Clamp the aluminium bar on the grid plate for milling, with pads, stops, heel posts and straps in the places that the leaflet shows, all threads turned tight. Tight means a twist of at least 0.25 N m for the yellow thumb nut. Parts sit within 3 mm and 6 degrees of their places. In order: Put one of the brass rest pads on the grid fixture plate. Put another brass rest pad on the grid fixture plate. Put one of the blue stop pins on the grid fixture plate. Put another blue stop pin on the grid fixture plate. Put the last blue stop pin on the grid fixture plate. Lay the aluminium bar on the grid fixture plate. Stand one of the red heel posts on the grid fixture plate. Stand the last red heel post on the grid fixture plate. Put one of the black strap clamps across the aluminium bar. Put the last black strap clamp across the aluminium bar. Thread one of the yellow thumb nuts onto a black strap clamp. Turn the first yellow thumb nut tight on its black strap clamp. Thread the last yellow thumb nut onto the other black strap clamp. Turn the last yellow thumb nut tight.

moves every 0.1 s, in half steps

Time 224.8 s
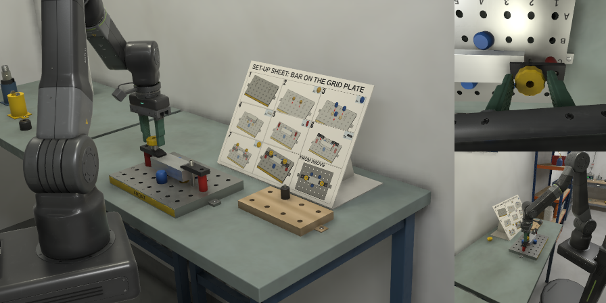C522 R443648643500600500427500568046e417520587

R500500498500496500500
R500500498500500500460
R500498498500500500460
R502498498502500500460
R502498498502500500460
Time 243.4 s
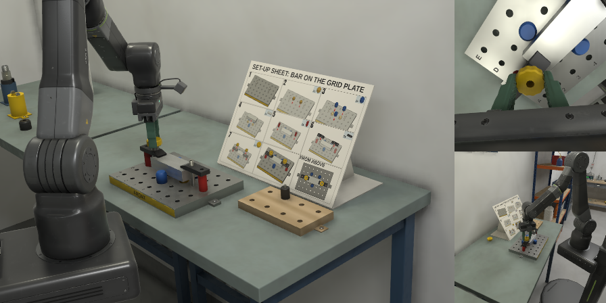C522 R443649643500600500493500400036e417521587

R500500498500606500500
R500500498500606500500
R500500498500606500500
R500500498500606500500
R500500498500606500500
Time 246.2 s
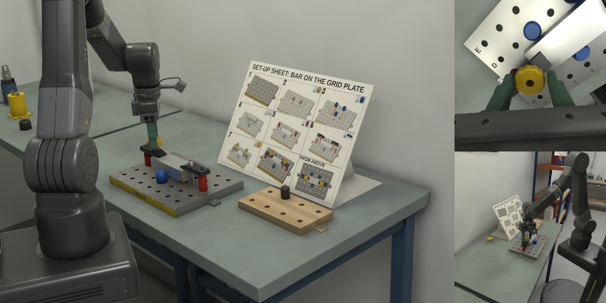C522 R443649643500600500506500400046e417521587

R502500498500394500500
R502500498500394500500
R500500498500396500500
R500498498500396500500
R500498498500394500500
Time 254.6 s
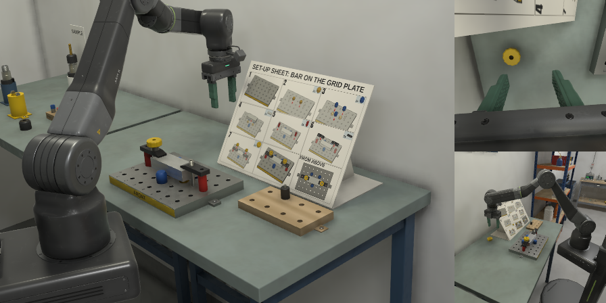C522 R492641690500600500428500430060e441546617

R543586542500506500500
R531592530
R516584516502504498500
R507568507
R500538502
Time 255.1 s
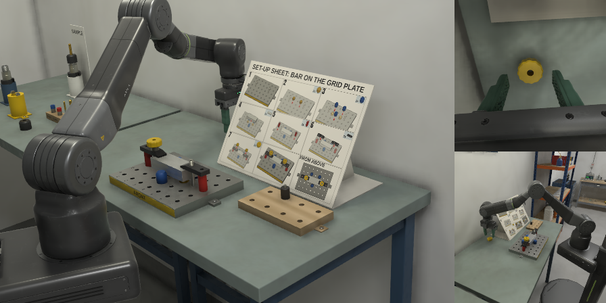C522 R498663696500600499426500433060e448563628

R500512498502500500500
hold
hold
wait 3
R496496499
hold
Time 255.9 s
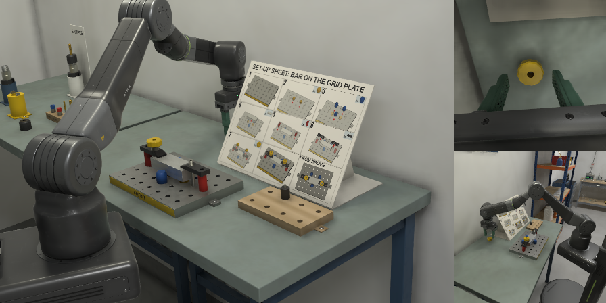C522 R498663696500600500426500433060e449563628

hold
R499498496
hold
R500506498
R500520498
R499530496
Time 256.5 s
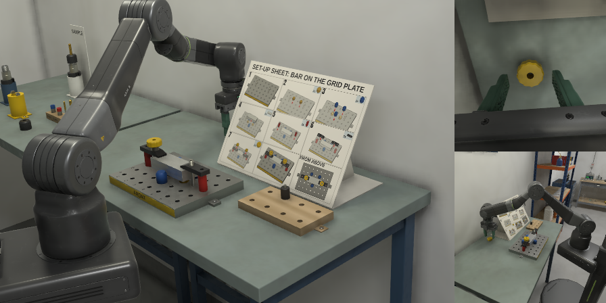C522 R498665696500600500426500433060e449564629

R499528496
R498518498
hold
R498500498
R499498496500500500460
R500498498500500500460
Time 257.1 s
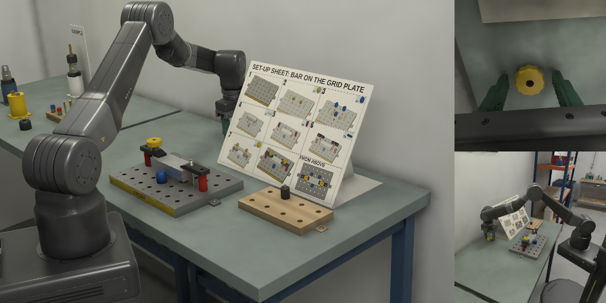C522 R498670696500600500426500433060e449567630

R500498498500500500460
hold
R497498496502500500460
R498498498502500500490
R498498498500500500490
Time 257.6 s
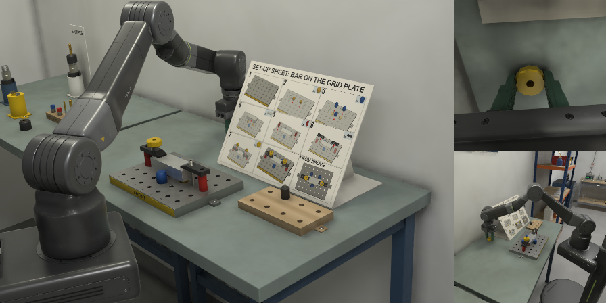C522 R498670696500600500426500433037e449566630

R500498498500500500490
hold
hold
hold
hold
R495470497500486500500
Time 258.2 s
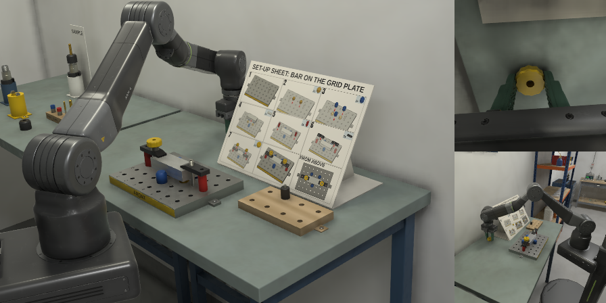C522 R498670696500600500426500433037e449566630

R491440495500468500500
R476422487500450500500
R461422480500436500500
R445430472500428500500
R438444467500426500500
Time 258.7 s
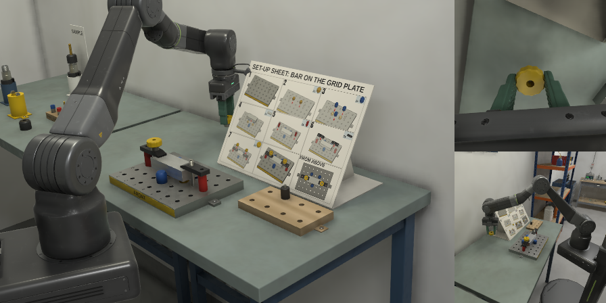C522 R492654693500600501459501409037e443553622

R436456463498426500500
R437464459498428500500
R439472455500428500500
R445478454500426500500
R449482453500426500500
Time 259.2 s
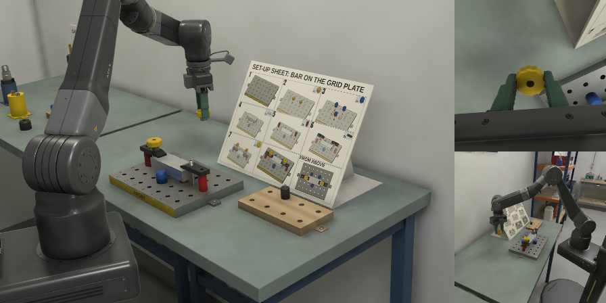C522 R474644681500600500533500406037e433538612

R452486452498428500500
R458490450498428500500
R462492449500426500500
R468494448500426500500
R470494448500426500500
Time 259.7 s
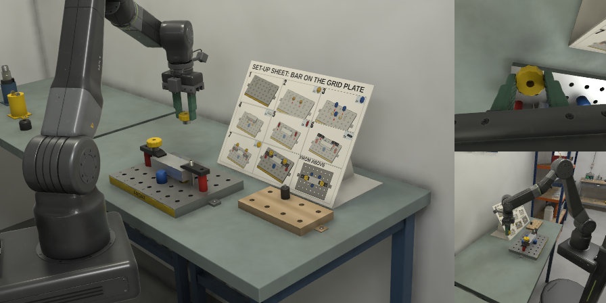C522 R463641669500600500585500448037e427529602

R476496447500428500500
R479496442498428500500
R485498440498426500500
R489498439500426500500
R495498438500426500500
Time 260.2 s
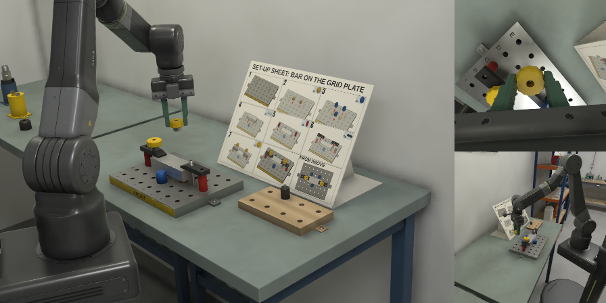C522 R458641655500600500600500507037e423523591

R498500434500426500500
R504500429500428500500
R509500424500428500500
R517500421500426500500
R524500414500426498500
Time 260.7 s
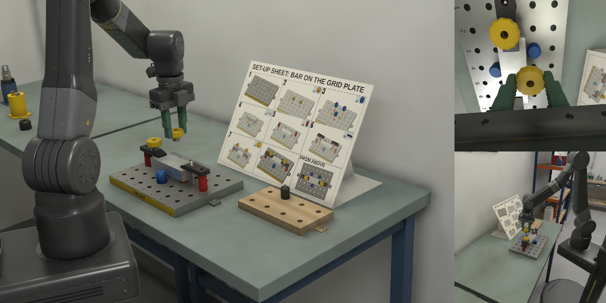C522 R459641635500600501568500573037e423518579

R533502408500430498500
R536504406498434498500
R536506418498448500500
R529506439500464500500
R517504467500480500500
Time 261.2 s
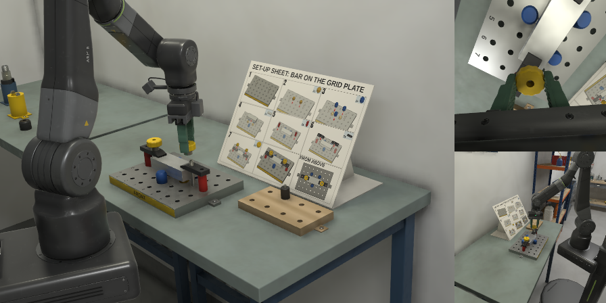C522 R468643613500600501522499598037e424515569

hold
hold
hold
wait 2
R502500498
hold
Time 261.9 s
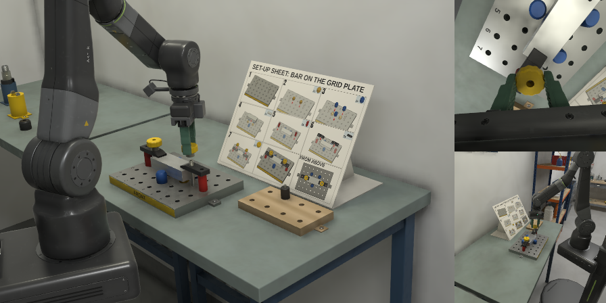C522 R469643612500600500519500598037e425515569

R502500500
hold
hold
hold
R500506498
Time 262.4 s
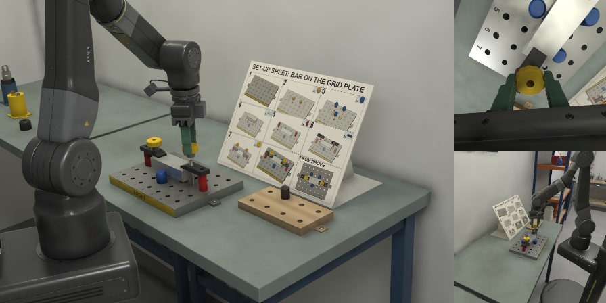C522 R469643612500600500519500598037e425515569

R498512498
R500514498
R500514498
R500514498
R500512498
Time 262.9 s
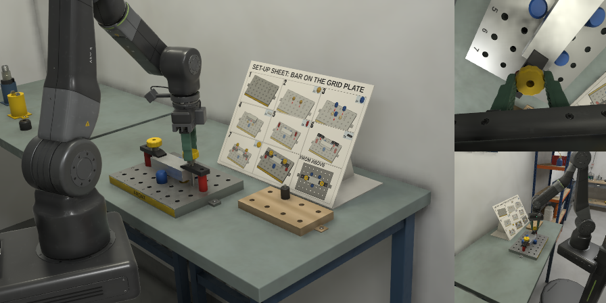C522 R469647612500600500519500598037e427516572

R500508498
hold
hold
R500502498500544500500
R500502498500588500500
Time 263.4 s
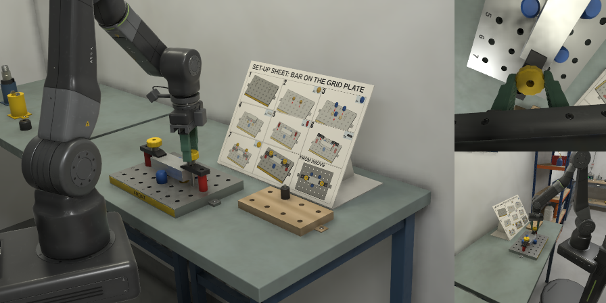C522 R469648612500600500540500592037e427517573

R500502498500608500500
R500502498500610500500
R500502498500610500500
R500502498500610500500
R500502498500610500500
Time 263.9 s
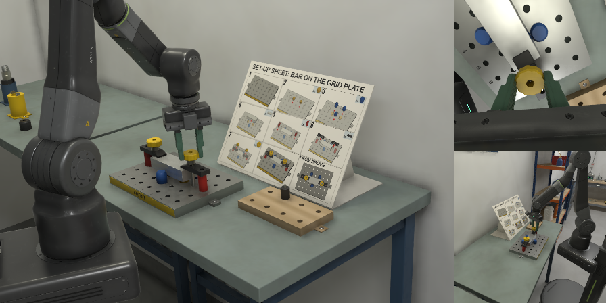C522 R469648612500600500599500516037e427517573

R500502498500610500500
R500502498500610500500
R500502498500610500500
R500502498500610500500
R500502498500610500500
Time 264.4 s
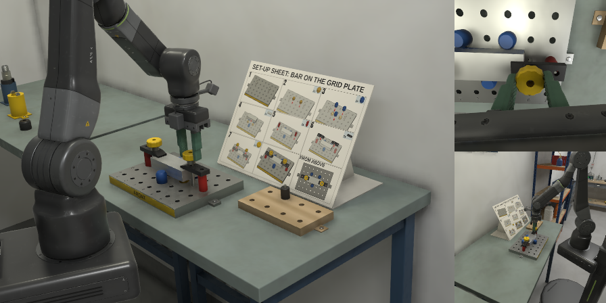C522 R469648612500600500566500425037e427517573

R500502498500610500500
R500502498500610500500
R500502498500610500500
R500502498500610500500
R500502498502610500500
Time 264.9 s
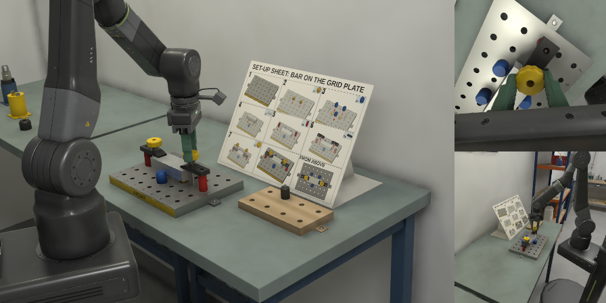C522 R469648612500600500471500404037e427517573

R500502498502612500500
R500502498500612500500
R500502498500610500500
R500502498502610500500
R500502498502610500500
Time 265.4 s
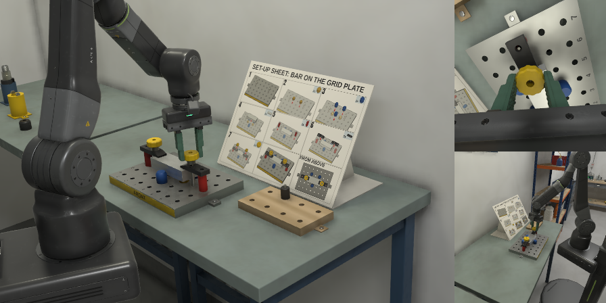C522 R469648612500600500403500474037e427517573

R500502498500610500500
R500502498500602500500
R500502498500566500500
hold
hold
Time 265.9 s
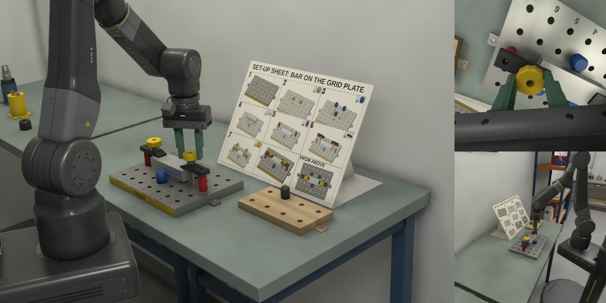C522 R469648612500600500405500532037e427517573

hold
R500502498500502500510
hold
hold
hold
hold
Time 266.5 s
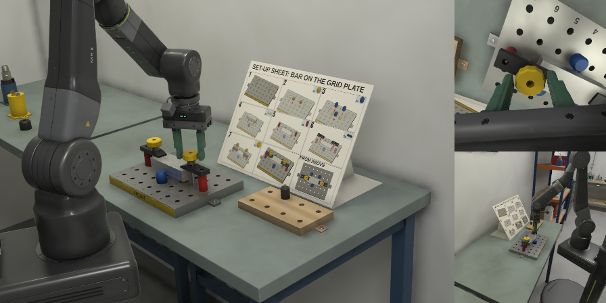C522 R469648612500600500405500533047e427517573

hold
R500498498500476500500
R500498498500434500500
R500498498500404500500
R500498498502396500500
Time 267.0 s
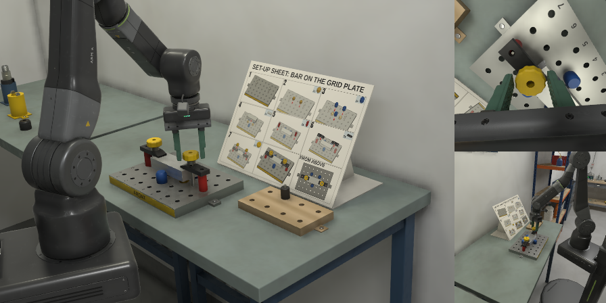C522 R469648612500600500402500482047e427517573

R500500498502396500500
R500500498500394500500
R500500498500394500500
R500498500500394500500
R500498498500394500500
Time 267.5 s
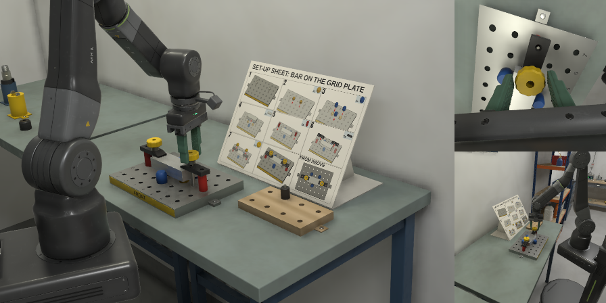C522 R469648612500600500451500413047e427517573

R500498498500394500500
R500500498500396500500
R500500498500396500500
R500500498500394500500
R500498498500394500500
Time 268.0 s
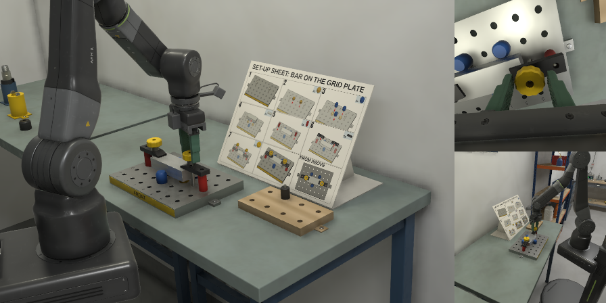C522 R469648612500600500546500411047e427517573

R500498500500394498500
R500498500500394498500
R498500498500396500500
R500500498500396500500
R500500498500394500500
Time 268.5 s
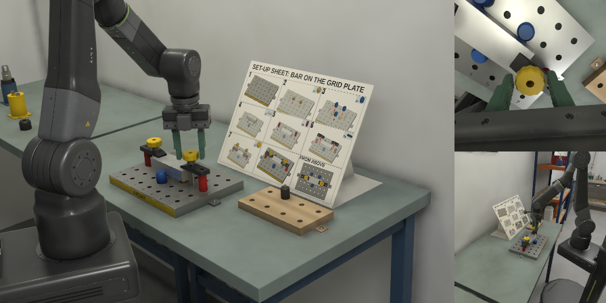C522 R469648612500600500599500488047e427517573

R500498498500394500500
R500498498500394500500
R500500498500394500500
R500500498500394500500
R500498498500396498500
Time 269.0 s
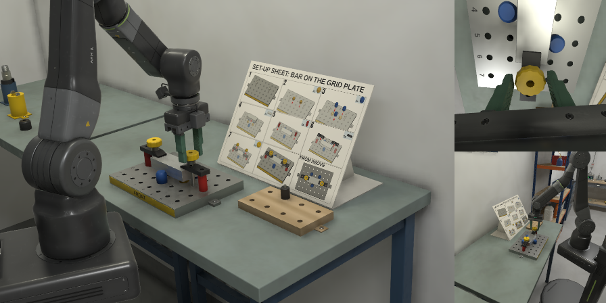C522 R469648612500600500564500576047e427517573

R500498498500396498500
R500500498500394500500
R500500500500394500500
R500498500500394500500
R498498498500418500500
